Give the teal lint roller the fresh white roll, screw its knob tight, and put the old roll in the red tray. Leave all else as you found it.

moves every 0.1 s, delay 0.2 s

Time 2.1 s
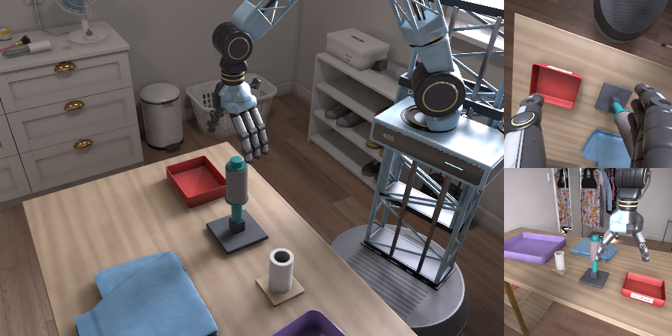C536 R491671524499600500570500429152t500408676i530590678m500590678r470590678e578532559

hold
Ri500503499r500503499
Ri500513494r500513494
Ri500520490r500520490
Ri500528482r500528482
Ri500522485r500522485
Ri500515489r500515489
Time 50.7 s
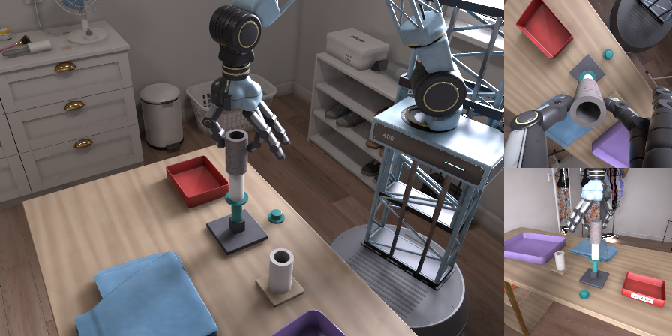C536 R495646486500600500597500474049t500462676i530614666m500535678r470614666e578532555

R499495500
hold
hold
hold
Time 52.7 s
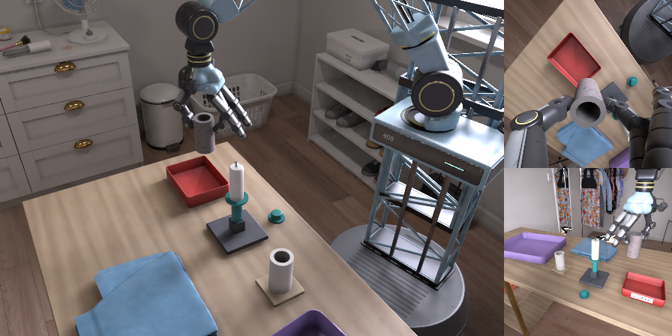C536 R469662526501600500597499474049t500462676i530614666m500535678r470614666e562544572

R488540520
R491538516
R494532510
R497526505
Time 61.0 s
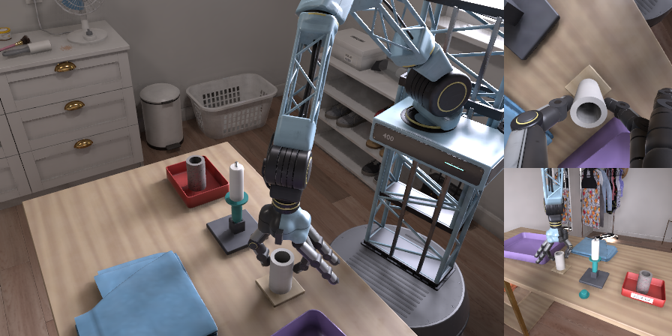C536 R522702439500600500596500474051t500463676i530619662m500536678r470623658e553555519

R500495500t500503500i500501499r500496503
R500489500i500503498r500496503
R500479500
R500469500
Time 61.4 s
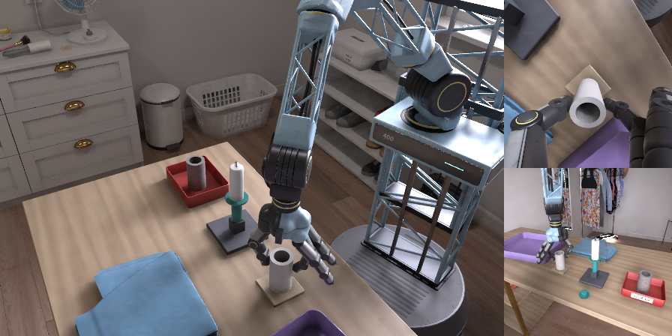C536 R522700439500600500596500474050t500462676i530615665m500536678r470616664e554554520

R499459502i500501499r500498501
R498451504
R497448506
R494448509i500498501
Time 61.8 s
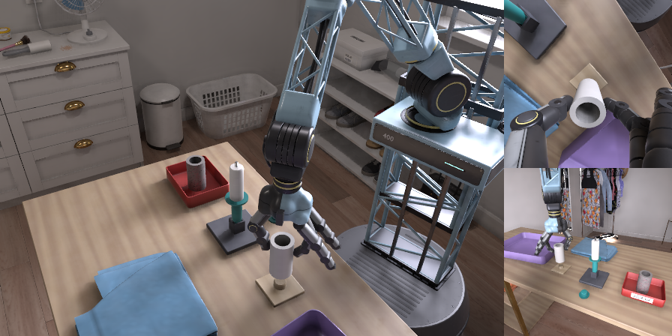C536 R522683440499600500596500474050t500462676i530618663m500536678r470613666e561546526

R491450513
R489451517i500497502
R487454522i500497502
R484457526
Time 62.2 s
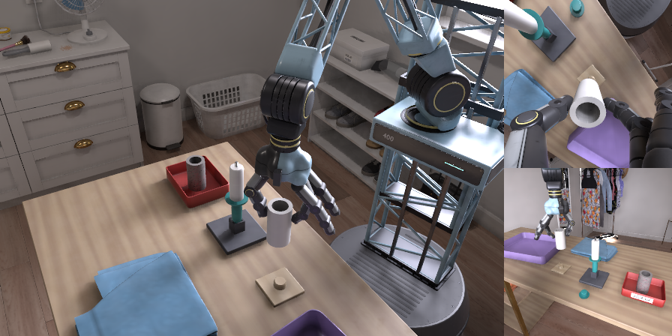C536 R519661445499600500596500474050t500462676i530616664m500536678r470613666e570538534

R481463532e512490522
R478467535
R477472539
R477476541
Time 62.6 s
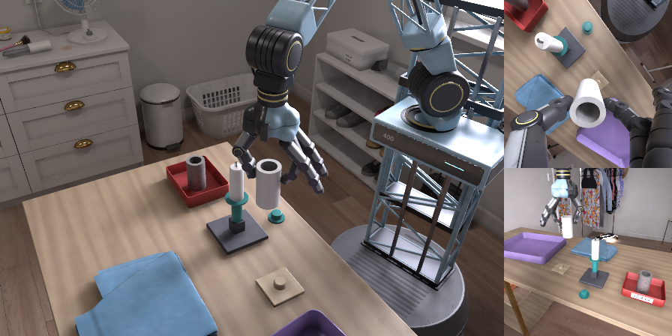C536 R511645458499600499596500474050t500462676i530613666m500535678r470613666e577533544

R475481542
R474485542
R477493538
R482502532
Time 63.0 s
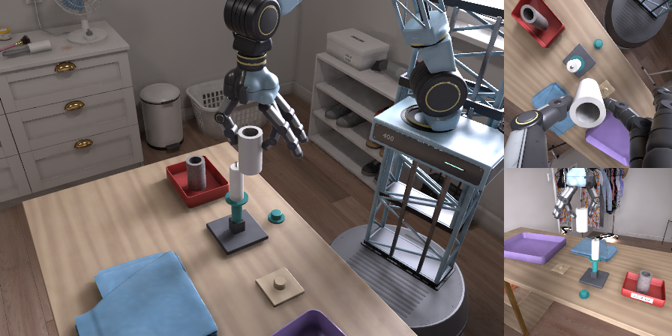C536 R500636476500600499597500474050t500462676i530613666m500535678r470613666e581530552

R488510521
R493514511
R497511504
R500507501
